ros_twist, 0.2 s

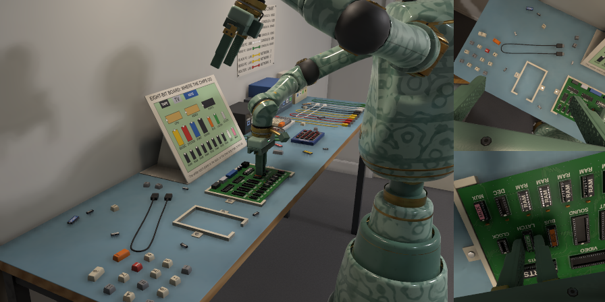R 449 33 23, 0 -1 -100, 25 97 0, 14. L 490 356 419, 42 11 -90, 2 -99 -11, 110. Base. Camera 233 1348 574, 23 -91 -34, -97 -24 0

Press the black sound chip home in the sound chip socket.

right_twist: {linear: {x: -0.001, y: 0.001, z: 0.018}, angular: {x: 0.00, y: 0.00, z: 0.00}}
right_gripper: {position: 0.021}
left_twist: {linear: {x: 0.000, y: 0.000, z: 0.000}, angular: {x: 0.00, y: 0.00, z: 0.00}}
left_gripper: {position: 0.110}
cmd_vel: {linear: {x: 0.000, y: 0.000}, angular: {z: 0.00}}
